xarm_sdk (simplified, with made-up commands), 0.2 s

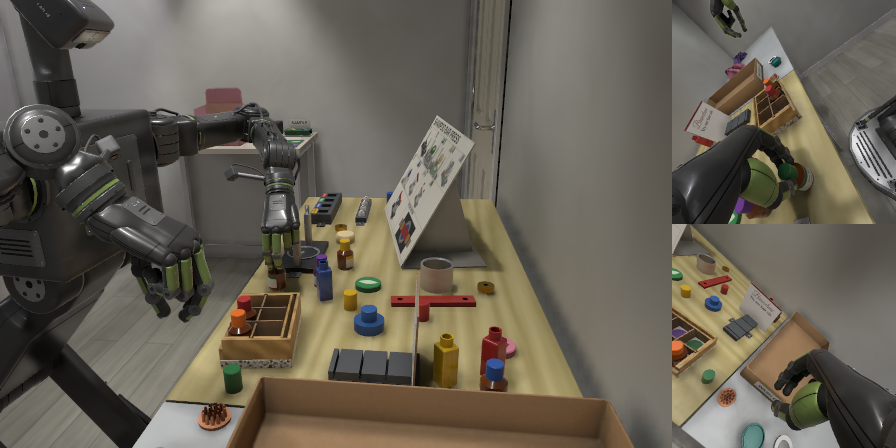R 380 -267 1024, 0 0 -100, 97 25 0, 12, tips 15 33 125, 23 60 125, 6 60 126, -10 40 66, -21 39 60. L 312 187 884, 1 1 -100, -30 95 0, 17, tips 15 -30 124, 24 -61 125, 6 -62 125, -10 -41 56, -22 -41 51. Base. Camera 711 -730 1306, -26 91 -33, 96 27 -3
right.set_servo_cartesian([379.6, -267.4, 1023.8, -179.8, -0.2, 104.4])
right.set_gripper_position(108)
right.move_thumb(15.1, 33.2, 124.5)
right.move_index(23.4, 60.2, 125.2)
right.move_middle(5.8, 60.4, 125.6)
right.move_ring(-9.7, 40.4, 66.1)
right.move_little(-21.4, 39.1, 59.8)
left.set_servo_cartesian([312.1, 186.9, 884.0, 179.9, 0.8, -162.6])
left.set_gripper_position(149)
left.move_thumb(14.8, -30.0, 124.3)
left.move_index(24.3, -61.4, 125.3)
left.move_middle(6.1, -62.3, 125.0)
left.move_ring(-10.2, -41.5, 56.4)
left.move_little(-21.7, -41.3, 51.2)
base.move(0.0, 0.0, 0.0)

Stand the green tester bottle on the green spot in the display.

right.set_servo_cartesian([379.4, -267.2, 1024.0, -179.7, -0.3, 104.4])
right.move_thumb(15.1, 32.6, 124.4)
right.move_index(23.5, 61.0, 125.4)
right.move_middle(5.7, 60.9, 126.0)
right.move_ring(-9.7, 40.4, 65.4)
right.move_little(-21.4, 39.5, 59.1)
left.set_servo_cartesian([313.3, 184.8, 912.3, 180.0, 0.9, -162.6])
left.set_gripper_position(20)
left.move_thumb(15.9, -38.9, 122.2)
left.move_index(23.2, -56.1, 123.6)
left.move_middle(6.0, -59.8, 123.9)
left.move_ring(-10.1, -43.3, 55.5)
left.move_little(-21.0, -40.5, 51.7)
